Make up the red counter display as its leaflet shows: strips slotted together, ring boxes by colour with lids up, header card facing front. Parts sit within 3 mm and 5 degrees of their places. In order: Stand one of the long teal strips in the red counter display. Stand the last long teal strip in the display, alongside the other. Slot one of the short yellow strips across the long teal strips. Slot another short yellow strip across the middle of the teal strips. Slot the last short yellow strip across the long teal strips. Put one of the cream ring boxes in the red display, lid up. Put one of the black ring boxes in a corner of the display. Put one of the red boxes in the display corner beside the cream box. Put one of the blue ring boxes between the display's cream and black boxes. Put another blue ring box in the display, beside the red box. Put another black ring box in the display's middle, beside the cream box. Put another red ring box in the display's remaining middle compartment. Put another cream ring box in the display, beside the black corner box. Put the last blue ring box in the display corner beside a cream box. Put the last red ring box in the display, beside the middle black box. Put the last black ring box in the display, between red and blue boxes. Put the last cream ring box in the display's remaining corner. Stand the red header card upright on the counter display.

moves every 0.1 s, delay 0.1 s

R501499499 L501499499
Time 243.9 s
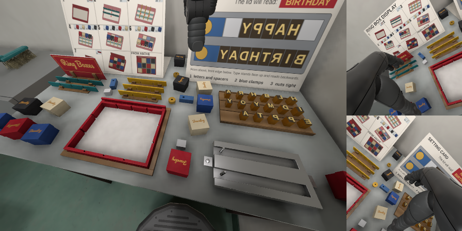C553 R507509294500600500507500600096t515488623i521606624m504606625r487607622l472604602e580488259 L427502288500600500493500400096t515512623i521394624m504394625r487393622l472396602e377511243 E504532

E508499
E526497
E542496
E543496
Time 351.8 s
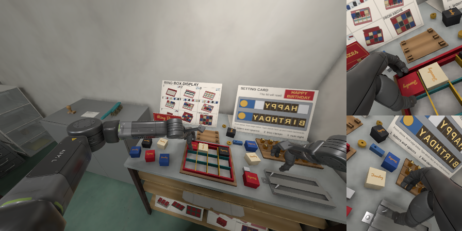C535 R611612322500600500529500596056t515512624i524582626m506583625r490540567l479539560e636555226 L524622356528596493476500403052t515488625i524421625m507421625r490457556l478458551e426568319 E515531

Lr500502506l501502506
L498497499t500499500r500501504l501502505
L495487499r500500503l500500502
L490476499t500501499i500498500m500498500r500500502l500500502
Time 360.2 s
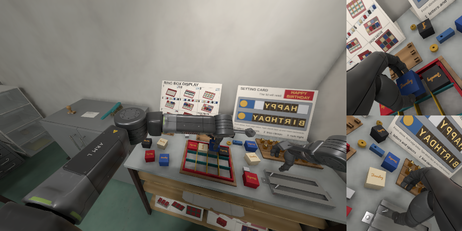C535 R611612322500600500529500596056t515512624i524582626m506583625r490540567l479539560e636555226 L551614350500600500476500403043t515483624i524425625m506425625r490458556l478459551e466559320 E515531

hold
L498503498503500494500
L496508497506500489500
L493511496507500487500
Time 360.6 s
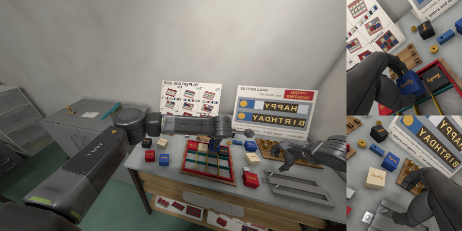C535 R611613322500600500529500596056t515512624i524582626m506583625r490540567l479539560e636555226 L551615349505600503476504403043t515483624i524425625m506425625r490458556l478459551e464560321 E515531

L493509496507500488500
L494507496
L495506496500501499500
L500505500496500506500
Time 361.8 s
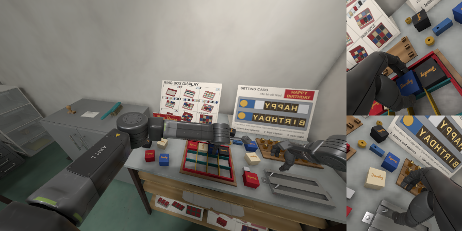C535 R611612322500600500529500596056t515512624i524582626m506583625r490540567l479539560e636555226 L551623349500600500476500403047t515485624i524424625m506423625r490458556l478459551e466564320 E515531

Lt500503500i500497500m500497500
Lt500502500i500497500m500497500r500500502l500501501
Lr500500504l500501503
Lr500501503
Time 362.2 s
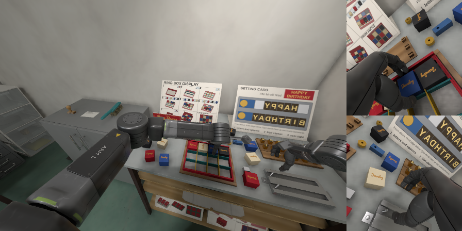C535 R611612322500600500529500596056t515512624i524582626m506583625r490540567l479539560e636555226 L551623349500600500476500403052t515488624i524420625m506420625r490458557l478459552e466564320 E515531

L498496499r500501506l501501506
L496486498l501501504
L491475498t500501500i500498500m500498500r500500504l501501504
L476471495500499500500r500500502
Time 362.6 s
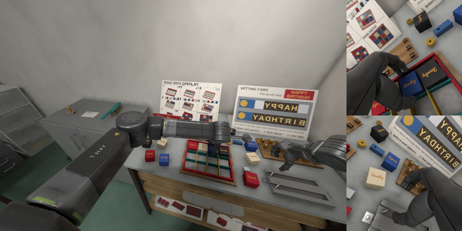C535 R611612322500600500529500596056t515512624i524582626m506583625r490540567l479539560e636555226 L551620349500600500476500403053t515488624i524420625m506419625r490460564l479461558e465563320 E515531

L460475491500497500500m500499500r500500502e464484507
L448481490500495500500l500500501e455486506
L444488489499493500500e454491503
L443493489499493500500e452495500
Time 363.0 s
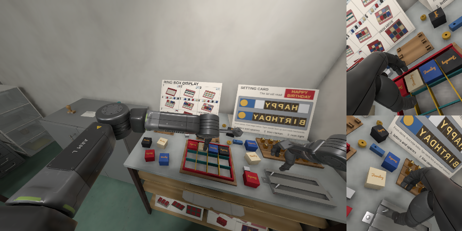C535 R611612321500600500529500596056t515512624i524582626m506583625r490540567l479539560e636555226 L535610346500600500480500402056t515489624i524418625m507418625r490460566l479461559e452556322 E515531

L443497488500493500500e452498497
L443500488500494501500e453499494
L444501488499493501500e453500491
L444504489499492501500e453502488
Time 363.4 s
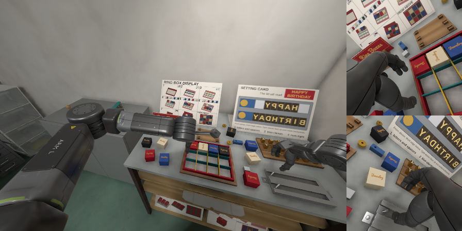C535 R611612322500600500529500596056t515512624i524582626m506583625r490540567l479539560e636555226 L513609341501600501489501401056t515489624i524418625m507418625r490459566l479461560e433555321 E515531

L446507489499492500500e455503486
L452511490
L460514492499497501500
L472516494500499501500
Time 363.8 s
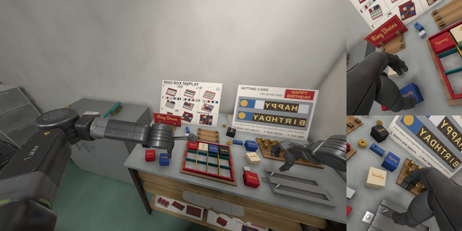C535 R611612322500600500529500596056t515512624i524582626m506583625r490540567l479539560e636555226 L493613337501600500498500400056t515489624i524418625m507418625r490459566l479461560e415557316 E515531

L484518496
L493512498
hold
hold
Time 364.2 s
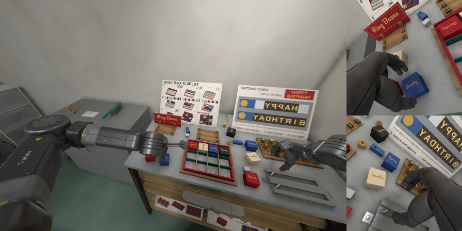C535 R611612322500600500529500596056t515512624i524582626m506583625r490540567l479539560e636555226 L487619336500600500499500400056t515489624i524418625m507418625r490459566l479461560e408560312 E515531

L499499499
hold
L499502500
L500509501500501500500
L500513501
L500514500
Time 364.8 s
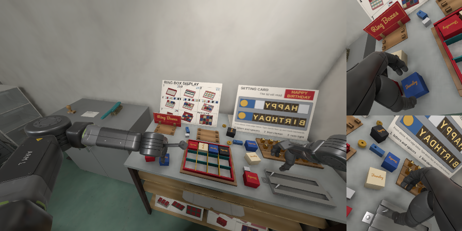C535 R611612322500600500529500596056t515512624i524582626m506583625r490540567l479539560e636555226 L487620337500600500498500400056t515489624i524418625m507418625r490459566l479461560e408561312 E515531

L499510499
hold
hold
L499499499
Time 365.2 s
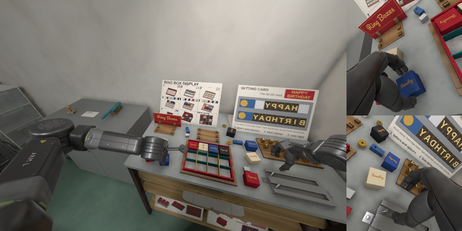C535 R611612322500600500529500596056t515512624i524582626m506583625r490540567l479539560e636555226 L487625337500600500498500400056t515489624i524418625m507418625r490459566l479461560e408563312 E515531

Lt500495500i500505500m500505500
hold
Lt500495500i500505500m500505500
Lt500496500i500505500m500505500
Lt500501500i500505500m500505500
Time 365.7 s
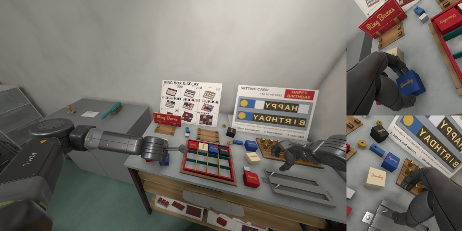C535 R611612322500600500529500596056t515512624i524582626m506583625r490540567l479539560e636555226 L487625337500600500498500400047t515484624i524422625m507422625r490459566l479461560e408563312 E515531

Lt500499500i499500500m500501500
Lt500493499i499501500m500501499r500500499l500500499
Lt501489499i499502500m500502499r500500497l501500497
L499493499e498494500
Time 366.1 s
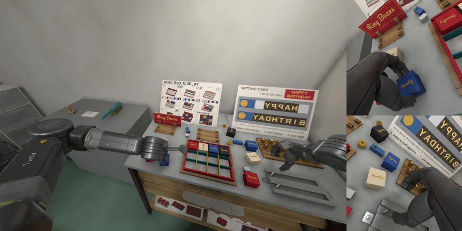C535 R611612322500600500529500596056t515512624i524582626m506583625r490540567l479539560e636555226 L487625337500600500498500400045t515485624i524424625m507424626r490459566l479461560e408563312 E515531

L499480499i500505499m500505499r500500497l501499497e498487500
L503466500t500492499i500506499m500506499r500500497l501500497e502482502
L509456501l500500498e505479504
L522459503500503500500t500491499r500500497l500500498e517480509
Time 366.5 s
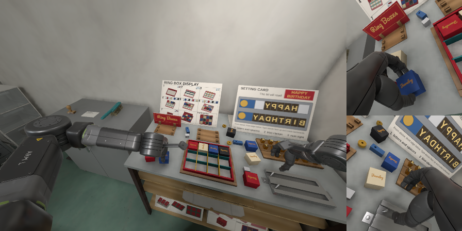C535 R611612322500600500529500596056t515512624i524582626m506583625r490540567l479539560e636555226 L488616337500600500498500400043t515483624i524425625m507425625r490460561l479461555e409557313 E515531

L537471506500507500500e530485514
L549487507500510500500r500499497l500499498e540493517
L554495508500511500500e544498516
L552501508500511500500e543501513
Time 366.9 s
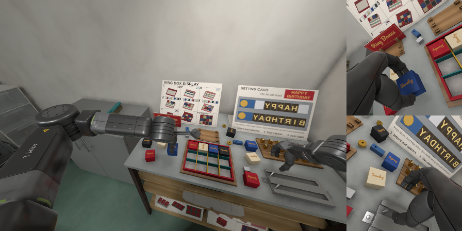C535 R611612322500600500529500596056t515512624i524582626m506583625r490540567l479539560e636555226 L504606339500600500488500401043t515483624i524425625m507425625r490459558l479460553e423553319 E515531

L546507506500510499500r499499498l500499499e538505509
L535513504501507499500
L521517503
L509516501
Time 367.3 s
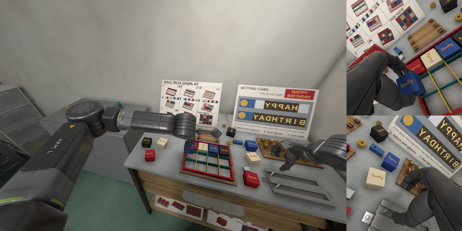C535 R611612322500600500529500596056t515512624i524582626m506583625r490540567l479539560e636555226 L520609342500600500477499403043t515483624i524425625m507425625r490458557l478459552e434554321 E515531

L502509500
Lr500499499l500499499
hold
hold
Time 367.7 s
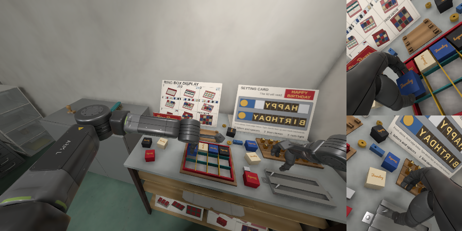C535 R611612322500600500529500596056t515512624i524582626m506583625r490540567l479539560e636555226 L522613342500600500476500403043t515483624i524425625m507425625r490458556l478458551e437557322 E515531

L498504500503500494500
L496508500506501489500
L494510498508501487500
L493508496507501488500
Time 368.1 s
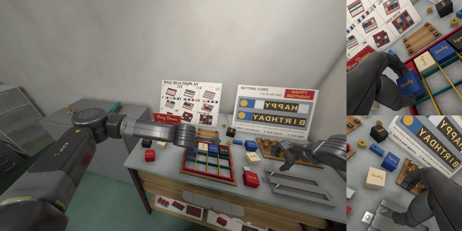C535 R611612322500600500529500596056t515512624i524582626m506583625r490540567l479539560e636555226 L522615343509599505476508403043t515483624i524425625m507425625r490457556l478458551e433560321 E515531

L494507495
L495506497500500499500
L500506500496500506500
L504505503494500511500e522490505
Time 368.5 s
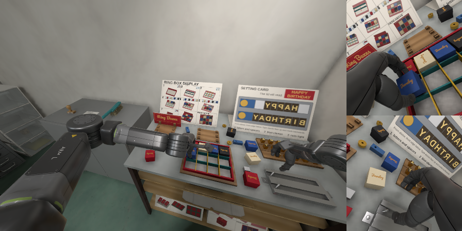C535 R611612322500600500529500596056t515512624i524582626m506583625r490540567l479539560e636555226 L521619342516598509476513404043t515483624i524425625m507425625r490457556l478458551e428565320 E515531

L507504504493500512500e526489505
L505502503494500510500t501493499i500503499m499503499e522491504
L502501501496500506500t500498500i500501500m500501500
R498498499 Lt500501500i500499500m500499500
